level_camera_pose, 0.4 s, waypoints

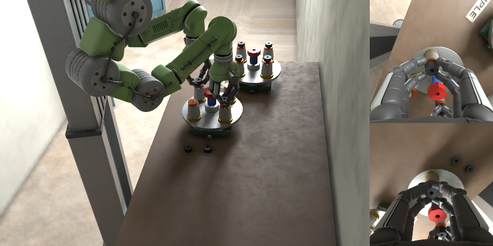R 65 808 1120, 0 100 0, -93 0 -38, 0, tips 20 -2 146, 18 4 145, -18 6 146, -18 -5 145. L -21 809 1251, 0 100 0, 94 -1 35, 18, tips 18 17 147, 18 -17 147, -18 -18 147, -18 17 147. Base. Camera 960, -5 63 78, 100 8 0
R516702530500600500407500462000t500500500i500500500m500500500r500500500 L495702563500600500594499535018t500500500i500500500m500500500r500500500 B500500500

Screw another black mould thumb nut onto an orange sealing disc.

R516702530500600500414500551000t499506497i500489495m500489495r500510495 L495702563500600500526500597018t500501500i500499500m500499500 B500500501
